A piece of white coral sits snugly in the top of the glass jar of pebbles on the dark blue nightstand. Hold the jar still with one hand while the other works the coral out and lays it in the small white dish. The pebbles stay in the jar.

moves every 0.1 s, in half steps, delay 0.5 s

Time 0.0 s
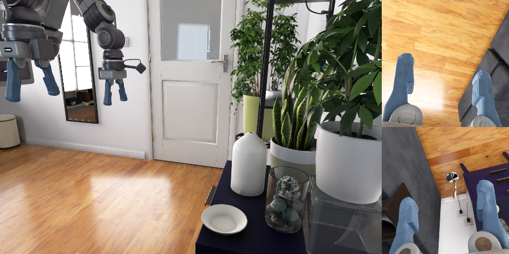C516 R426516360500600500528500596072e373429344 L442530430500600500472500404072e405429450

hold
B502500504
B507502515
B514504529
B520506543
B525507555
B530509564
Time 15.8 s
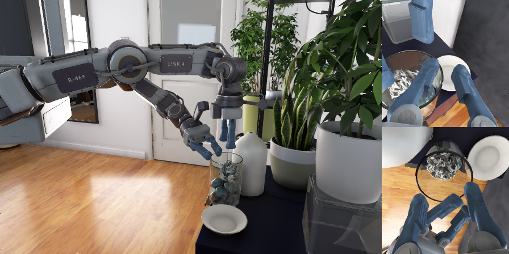C516 R525550394500600500516500401045e465498384 L517556387551536422415511449016e443511462

R502518499 L500530500500500500484
R503520501 L501522502
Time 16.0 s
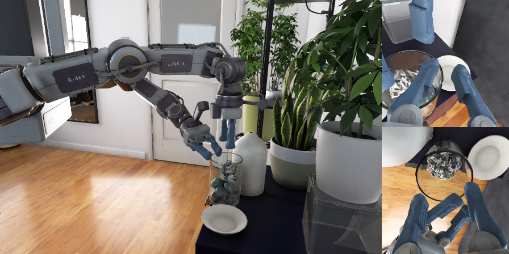C516 R525550394500600500516500401045e465498384 L517556387551536422415511449016e443511462

R503522501 L501512502
R503524501
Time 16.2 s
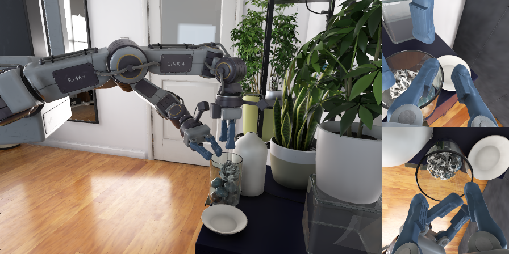C516 R525551394500600500516500401045e465498384 L517557387551536422415511449016e443513462

R503526501
R503532501498502501500
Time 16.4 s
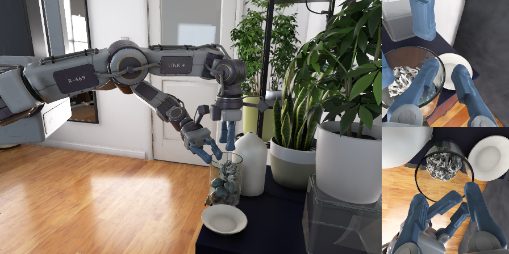C516 R525552394500600500516500401045e465499384 L517559387551536422415511449016e443514462

R501536502498502501504
R501540502
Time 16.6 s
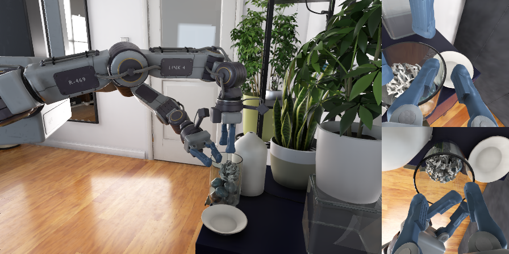C516 R526553394500600500516500401045e465500384 L517561387551536422415511449013e443516462

R500540500500500500500
R500536500
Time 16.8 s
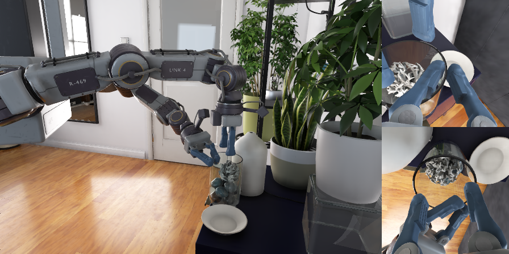C516 R526555394500600500516500401045e466501384 L517561387551536422415511449003e443517462

R500532500 L500500500
R499532498
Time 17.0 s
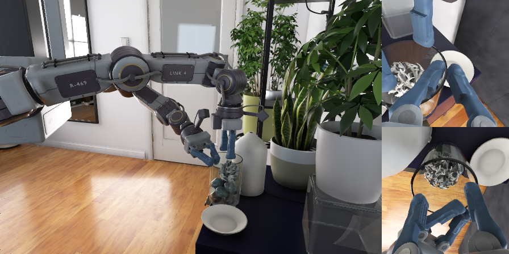C516 R526559394500600500515500401045e466503384 L517561387551536422415511449002e443517463

R499526498
R499520498
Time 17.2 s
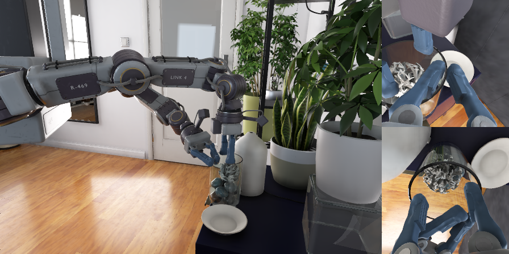C516 R526561394500600499515500401046e466504384 L517561387551536422415511449002e443517462

hold
hold
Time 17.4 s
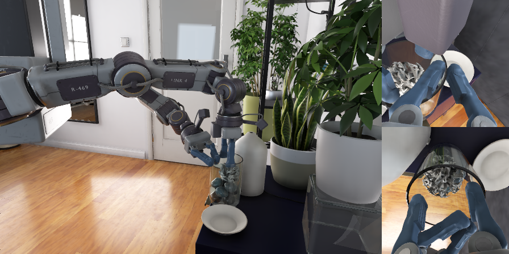C516 R526564394500600499515500401048e467506384 L517561387551536422415511449002e443517463

R499504498500500500490
R499502498500500500490
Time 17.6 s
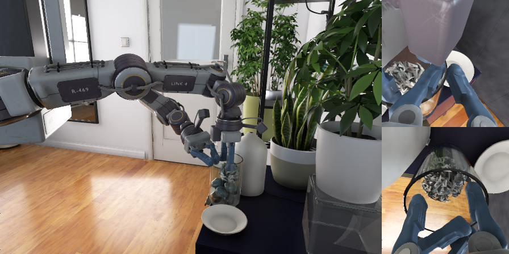C516 R526566394500600500515500401048e467507384 L517561387551536422415511449002e443517463

R499502498500500500490
R499500498500500500460
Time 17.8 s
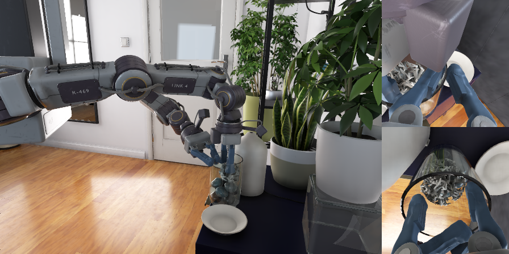C516 R526567394500600500515500401048e467508384 L517561387551536422415511449002e443517463

R502500499500500500490
R502500499500500500490
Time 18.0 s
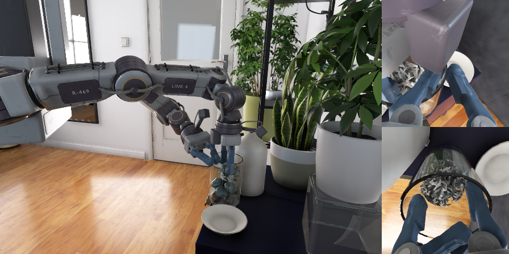C516 R526568394500600500515500401048e467508384 L517561387551536422415511449002e443517463

R502500499500500500490
hold
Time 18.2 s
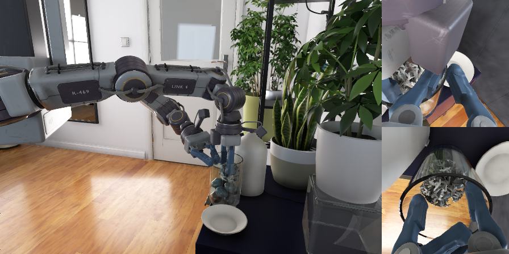C516 R526568394500600500515500401046e467508384 L517561387551536422415511449002e443517463

hold
R499492498
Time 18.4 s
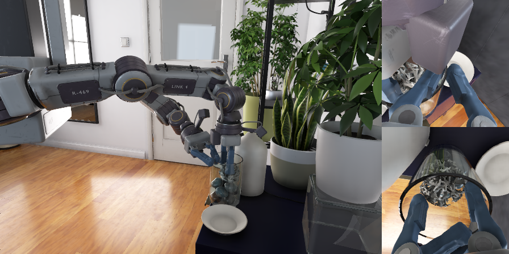C516 R526568394500600500515500401045e467508384 L517561387551536422415511449002e443517462

R499482498
R499470498
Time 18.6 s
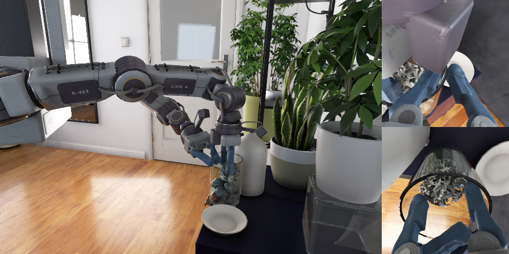C516 R526568394500600500516500401044e467508384 L517561387551536422415511449002e443517462

R499460498500500500490
R498454501500500500490
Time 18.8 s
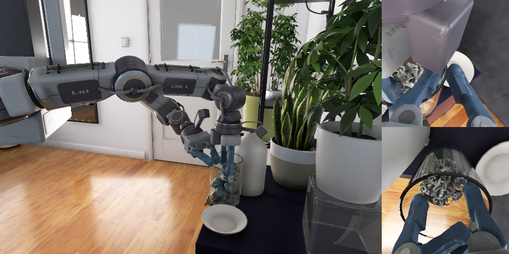C516 R526568394499600500516500401044e467508384 L517561387551536422415511449002e443517462

R500448500500500500490
R500440500
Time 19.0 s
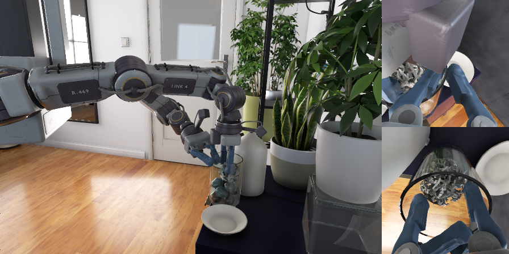C516 R526567394500600500516500401043e467508384 L517561387551536422415511449002e443517462

R499432498
R499430498
